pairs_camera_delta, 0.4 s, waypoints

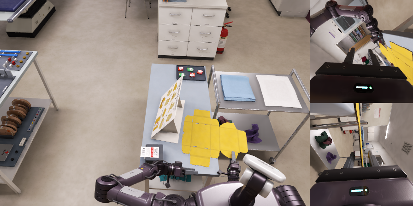R 514 348 1540, 18 -72 67, 1 -68 -73, 40. L 220 384 1297, 98 13 15, -15 3 99, 40. Base. Camera 2181, 1 -68 -73

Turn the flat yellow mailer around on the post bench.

R: position x=+6 y=-23 z=+19 rotation rx=-0.1 ry=+0.0 rz=+0.0 | L: position x=+0 y=+0 z=-1 rotation rx=+0.5 ry=+0.2 rz=+0.2 | base forward=+0 left=+0 turn_left=+0.0
